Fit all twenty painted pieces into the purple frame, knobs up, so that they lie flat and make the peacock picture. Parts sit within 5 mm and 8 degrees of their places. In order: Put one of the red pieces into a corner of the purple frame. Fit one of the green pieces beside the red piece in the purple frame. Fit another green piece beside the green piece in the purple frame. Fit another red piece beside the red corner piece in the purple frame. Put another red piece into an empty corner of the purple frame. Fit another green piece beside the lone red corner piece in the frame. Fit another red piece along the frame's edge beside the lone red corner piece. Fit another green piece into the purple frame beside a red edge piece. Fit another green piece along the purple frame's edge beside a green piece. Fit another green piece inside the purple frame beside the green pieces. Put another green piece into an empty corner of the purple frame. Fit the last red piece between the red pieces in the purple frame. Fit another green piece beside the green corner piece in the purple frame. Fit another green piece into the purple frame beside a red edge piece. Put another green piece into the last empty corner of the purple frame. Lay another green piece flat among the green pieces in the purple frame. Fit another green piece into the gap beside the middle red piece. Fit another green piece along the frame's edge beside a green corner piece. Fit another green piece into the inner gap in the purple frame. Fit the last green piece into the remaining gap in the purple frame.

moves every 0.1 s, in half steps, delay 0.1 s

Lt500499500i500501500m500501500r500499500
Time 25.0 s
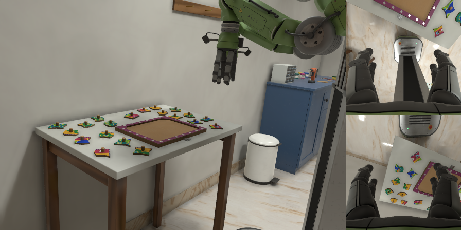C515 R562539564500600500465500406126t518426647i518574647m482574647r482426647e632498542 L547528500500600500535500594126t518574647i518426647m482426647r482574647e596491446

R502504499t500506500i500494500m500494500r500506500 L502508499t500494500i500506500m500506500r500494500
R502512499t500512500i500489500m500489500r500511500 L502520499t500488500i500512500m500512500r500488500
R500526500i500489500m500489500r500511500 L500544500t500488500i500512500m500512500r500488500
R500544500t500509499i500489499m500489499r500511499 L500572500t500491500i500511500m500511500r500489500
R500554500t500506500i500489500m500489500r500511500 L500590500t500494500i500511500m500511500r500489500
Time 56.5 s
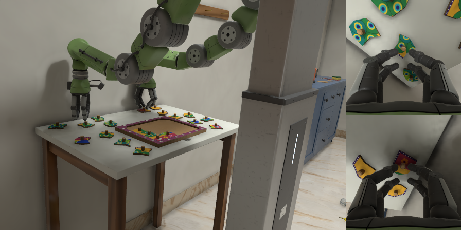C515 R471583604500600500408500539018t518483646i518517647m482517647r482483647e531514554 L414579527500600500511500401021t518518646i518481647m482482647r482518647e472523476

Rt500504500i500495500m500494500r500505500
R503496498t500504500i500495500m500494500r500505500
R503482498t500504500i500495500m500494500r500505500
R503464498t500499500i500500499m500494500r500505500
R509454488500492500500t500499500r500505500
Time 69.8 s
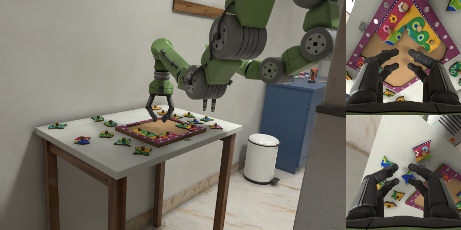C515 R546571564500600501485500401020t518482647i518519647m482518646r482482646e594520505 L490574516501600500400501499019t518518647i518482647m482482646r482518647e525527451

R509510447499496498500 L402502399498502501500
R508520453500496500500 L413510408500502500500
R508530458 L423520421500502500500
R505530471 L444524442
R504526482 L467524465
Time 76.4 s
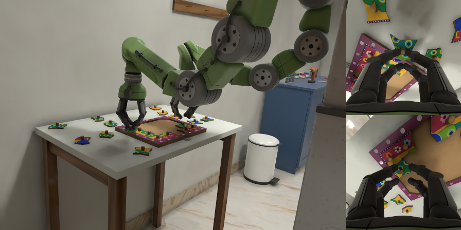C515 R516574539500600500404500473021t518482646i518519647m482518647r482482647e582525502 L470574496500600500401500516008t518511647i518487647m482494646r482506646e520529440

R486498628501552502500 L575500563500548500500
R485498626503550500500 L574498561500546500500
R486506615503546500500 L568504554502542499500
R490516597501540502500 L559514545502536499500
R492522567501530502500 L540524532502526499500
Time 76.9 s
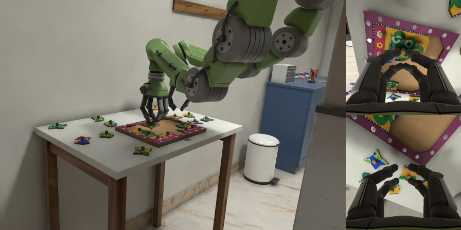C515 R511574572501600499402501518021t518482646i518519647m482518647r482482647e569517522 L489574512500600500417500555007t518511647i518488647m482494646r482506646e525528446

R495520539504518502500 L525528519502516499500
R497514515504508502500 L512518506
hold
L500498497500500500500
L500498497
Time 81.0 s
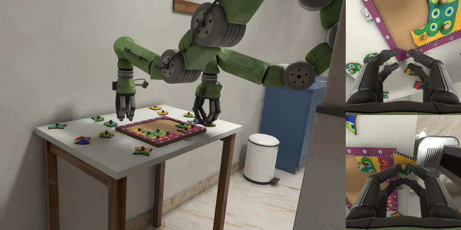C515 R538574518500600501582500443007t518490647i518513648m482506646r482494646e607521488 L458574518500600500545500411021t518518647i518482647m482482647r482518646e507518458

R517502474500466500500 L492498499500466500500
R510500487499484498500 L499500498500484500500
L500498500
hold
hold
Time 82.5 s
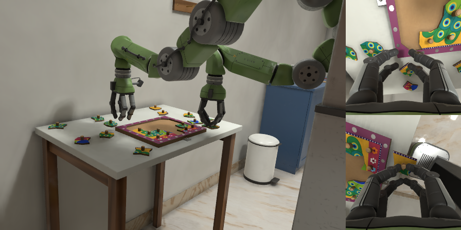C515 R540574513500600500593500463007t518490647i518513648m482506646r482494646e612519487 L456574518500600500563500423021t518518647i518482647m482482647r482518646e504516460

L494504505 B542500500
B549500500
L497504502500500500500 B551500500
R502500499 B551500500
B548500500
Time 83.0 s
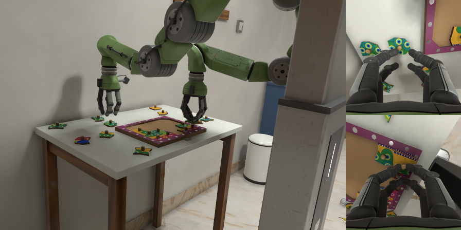C515 R523574529501600500593499463007t518490647i518513648m482506646r482494646e595519502 L438574534501600500563500423021t518518647i518482647m482482647r482518646e487516474

B542500500
B534500500
B525500500
B514500500
R505496496501500502500
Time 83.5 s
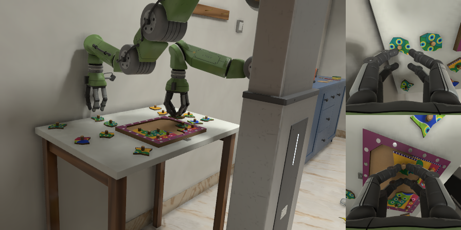C515 R507574542501600500593499463007t518490647i518513648m482506646r482494646e580519515 L423575548500600500563500423021t518518647i518482647m482482647r482518646e472517488

hold
hold
hold
L497502502
Rt500508497i500485494
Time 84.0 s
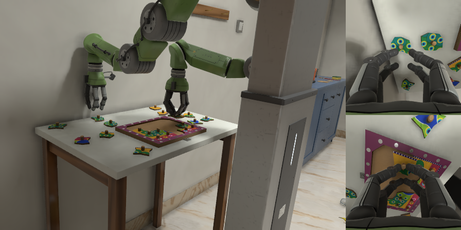C515 R508573542500600500593500463007t518490647i518513648m482506646r482494646e579519516 L423574548500600500563500423021t518518647i518482647m482482647r482518646e472517488

hold
hold
hold
hold
R498506501 L500506500
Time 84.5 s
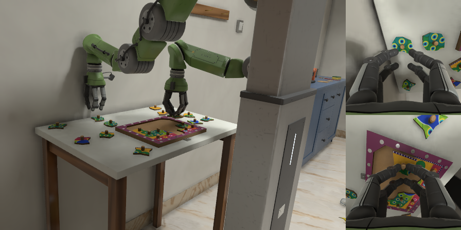C515 R507574543500600500593500463007t518489647i518512647m482506646r482494646e579519516 L422574548500600500563500423021t518518647i518482647m482482647r482518646e471517489

R494514502 L496514501
R494522502 L494520502
R498526501 L498520501
R502518499 L502512499
R502506499 L502504499
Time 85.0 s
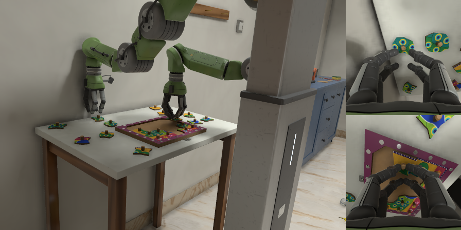C515 R506578543500600500593500464007t518489647i518512647m482506646r482494646e578521516 L421578549500600500563500423021t518518647i518482647m482483647r482518646e471516489

hold
hold
hold
hold
hold
L499498498
hold
Lm500499500
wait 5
Lm500498500
hold
R500500497 L499504498
R500504497500496500500 L502512499m500497500
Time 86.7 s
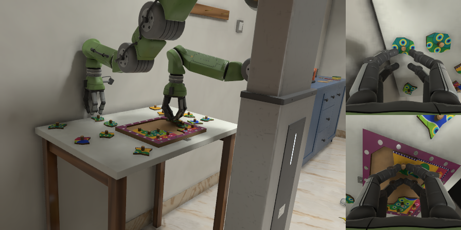C515 R506579543500600500593500463007t518489647i518512647m482506646r482494646e578521516 L421579549500600500563500423021t518518647i518482647m482483646r482518646e471516489

R500510497t500505498i500492497m500496498r500504498 L502520499
R506514498t500501500i500499500m500499500r500501500 L502524499
R509512498t500499500i500501500m500501500r500499500 L500518500t500494499i500506499m500504500r500496500
Rt500498500i500502500m500502500r500498500 L500508500
Rt500498500i500502500m500502500r500498500 L500502500t500494500i500506500
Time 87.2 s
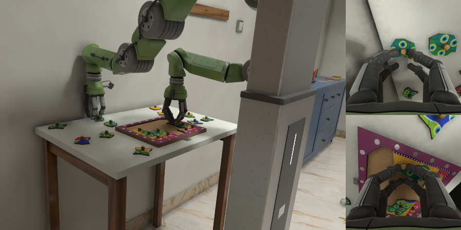C515 R507582543500600500594500465010t518488648i518514648m482507646r482493646e579522516 L421584549500600500563500423016t518515647i518484647m482483646r482517646e471516489

Rt500497500i500503500m500503500r500497500 Lt500496500i500505500m500505500r500496500
R502492499t500494499i500506499m500509500r500491500 L503490498t500501500i500499500r500496500
R502474499t500495499i500504499m500509500 L503474498i500499500m500505500r500496500
R500464503t500497499i500502499 L506460495500504500500m500505500r500496500
R497464510r500496501 L515454490500510500500m500505500r500496500
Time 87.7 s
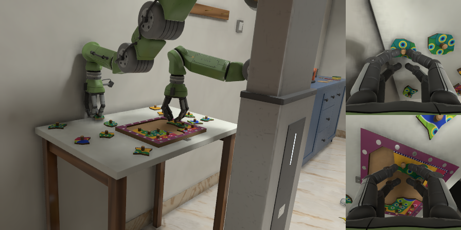C515 R507578543500600500594500465021t518482647i518519647m482515646r482485646e579521516 L421581549500600500563500422012t518514646i518486647m482490646r482511646e471516489

R494472525 L535462483500524500500m500505500r500496500
R487482546 L556474474498540501500m500504500r500496500
R481490563m500501500 L578488464498556501500r500495500
R475496575 L596496457499568498500t500497499i500506498m500504498r500496498
R473498579 L605500453499574498500t500499501i500502500m500502500r500498500
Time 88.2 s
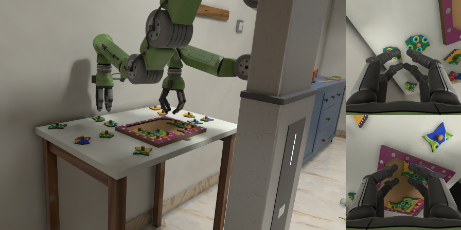C515 R504574555500600499594500465021t518482647i518518647m482518646r482482647e573519518 L435573542499600501533501406012t518514646i518486647m482494647r482507647e479524482

R473498582501502502500 L610502452499576498500t500496501i500505500r500497500
R474498584 L613502452497578500500t500496501i500504501m500502500r500497500
R474498584 L613502452497578500500t500494500i500505500
R475502581 L609506455499574498500t500494500i500505500
R477512571503502500500 L599512458499566498500t500496498i500504498m500507497r500493497
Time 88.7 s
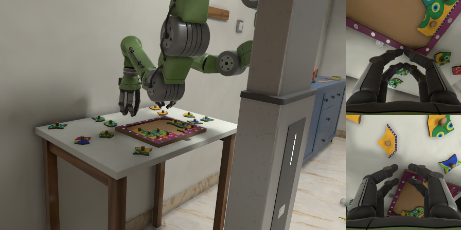C515 R496574577500600499593500464021t518482647i518518647m482518646r482482647e559518529 L464573530499600501465500406000t518508647i518492647m482493648r482507648e497534466

R482520555 L581520464499554498500t500494497i500509496m500512495r500488495
R488524537 L555530477499536498500t500495497i500507497m500509496r500491496
R493520521 L532528485499520498500t500496499i500505498m500507497r500492497
L513514494499510498500i500505498r500493497
Lt500497499
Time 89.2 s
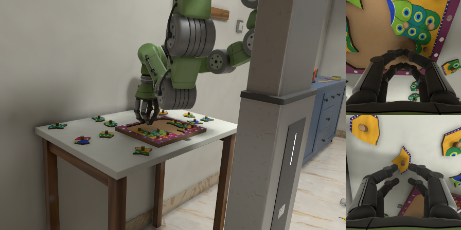C515 R493579589500600500593500464021t518482647i518518647m482518646r482482647e551517538 L479579524499600500434500425000t518506647i518493646m482494648r482506647e505537454

Lt500497498i500505498m500506497
Lr500494497
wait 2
Lt500497499i500504498m500506497
hold
Lm500505497r500495497
L496492501500496500500t500498498i500503498m500504497r500496497
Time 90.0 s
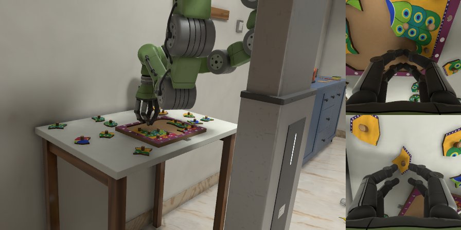C515 R493579589500600500593500463021t518482647i518518647m482518646r482482647e551518538 L480579524500600500434500425000t518506647i518493646m482494647r482506647e505537454

L482476506500488500500t500503500i500498500m500498499r500502499
L460466517500476500500t500510500i500491500m500490500r500510500
L428474528500458500500t500512501i500488501m500486501r500514501
L400486541500440500500m500489500
L377494551500428500500r500506500
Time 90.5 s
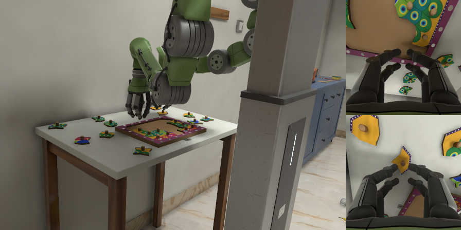C515 R493579589500600500593500463021t518482647i518518647m482518646r482482647e551518538 L468574529500600500453500412015t518516647i518485646m482484647r482516647e501535460

L367496554501420502500i500498500m500498500
L365498555500418503500
L371502553501420502500
L385510548502428503500m500501500
L408518539502442503500
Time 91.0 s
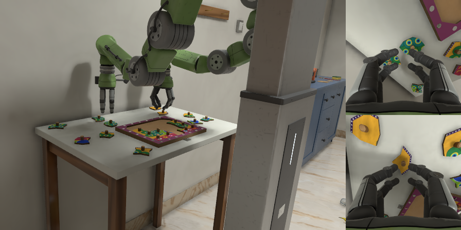C515 R492579589500600500593500463021t518482647i518518647m482518646r482482647e551518538 L433575543501600499523499403021t518519647i518482647m482480647r482519646e481525481

L440522527502460503500t500499500r500499500
L468518515502476503500m500501500
L488510504
L500504500501498502500
L502500499
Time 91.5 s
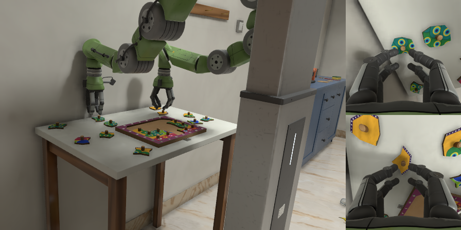C515 R493579589500600500593500464021t518482647i518518647m482518646r482482647e551518538 L422579548500600500548500412020t518518647i518482647m482483647r482518646e471517489

hold
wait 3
Lm500499500
hold
L502500499
L501510502
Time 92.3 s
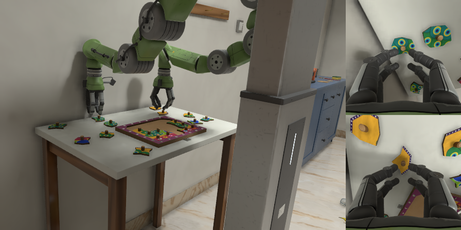C515 R493579589500600500593500463021t518482647i518518647m482518646r482482647e551518538 L422579548500600500548500412020t518518647i518482647m482482647r482518646e471517489

L501518502
L500520500
L500518497t500495500i500504500m500503500r500497500
L500512497t500494500i500505500m500504500r500496500
L500506497t500494500i500505500m500504500r500496500
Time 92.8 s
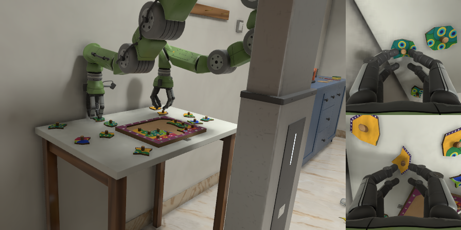C515 R493579589500600500593500463021t518482647i518518647m482518646r482482647e551518538 L422583549499600500548500412017t518516647i518483647m482484646r482517646e471517489

Lt500494500i500505500m500505500r500496500
L502492499t500494500i500506500m500505500r500496500
L502476499t500499499i500501499m500505500r500496500
L505462496500502500500i500501499m500505500r500495500
L518458491500512500500m500505500r500495500
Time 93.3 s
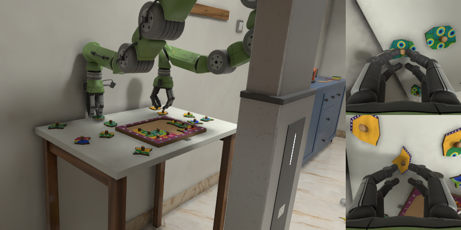C515 R493579589500600500593500463021t518482647i518518647m482518646r482482647e551518538 L421581549500600500547500412010t518511648i518486648m482491647r482511646e471516489

L538460483500526500500m500505500r500495500
L565472469500546500500r500495500
L593484457499564498500t500497499i500505498m500504498r500497498
L619494447499582498500t500493498i500510496m500508496r500492496
L632498444499592498500t500492497i500512496m500510495r500491495
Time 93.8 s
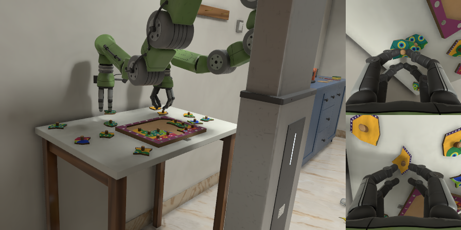C515 R493579589500600500593500463021t518482647i518518647m482518646r482482647e551518538 L438573542499600501510501401009t518511647i518486647m482494647r482507647e480525482

L638502442497594500500
L638504442497592500500r500491496
L626512447499584498500
L605520456499570498500
L574528467498548497500
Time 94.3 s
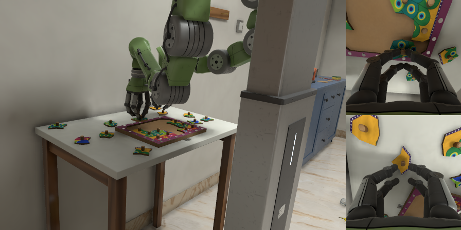C515 R493579589500600500593500463021t518482647i518518647m482518646r482482647e551518538 L472575528499600501435500424008t518510647i518487647m482495646r482507646e501535461

L545530480499530498500
L521520491499514498500
hold
hold
hold
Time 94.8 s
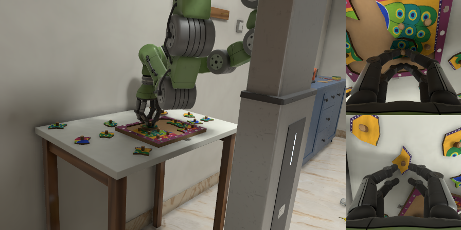C515 R493579589500600500593500463021t518482647i518518647m482518646r482482647e551518538 L480580524500600500422500438008t518510647i518487647m482495646r482507646e505537454

hold
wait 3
R502502499
R502510499 L500502497
R502518499 L500508497t500494498i500508497m500507497r500493497
R500520497 L499512493t500498499i500503499m500502499r500498499
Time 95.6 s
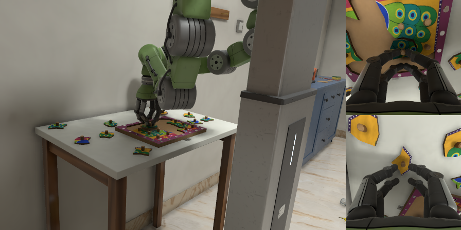C515 R493580589500600500593500464021t518482647i518518647m482518646r482482647e551518538 L480580524500600500422500437008t518510647i518487647m482495646r482507646e505537454

R500520497t500503500i500497500m500498500r500504500 L500514490t500501500i500499500m500499500r500501500
R500512500t500505500i500495500m500496500r500506500 Lt500501500i500499500m500499500r500501500
R502506499t500505500i500495500 Lt500502500i500498500m500498500r500502500
Rt500505500i500495500m500496500r500506500 L500500497t500503500i500498500m500498500r500502500
R500496497t500505500i500495500m500496500r500506500 L500498497t500506500i500494500m500493500r500507500
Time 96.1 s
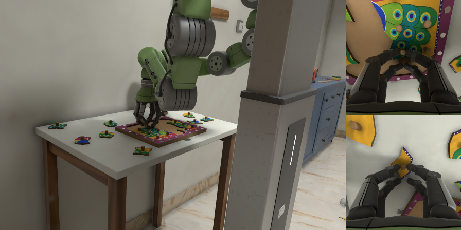C515 R493584589500600500593500463012t518486647i518514647m482515646r482487647e551519538 L480582523500600500422500437012t518513647i518485647m482493647r482509646e505537452

R499480498t500505500i500494500m500496500r500506500 L502482499m500490500r500508500
R500464497500502500500t500500499i500499499m500496500r500506499 L500466497i500496500m500491500r500507500
R497456490500510500500t500499499m500496500 L494462492i500500499m500494500
R490458477500522500500m500496500 L484466487m500497500r500502500
R477468457500544500500m500495500r500502500 L469478476500502500500i500502500
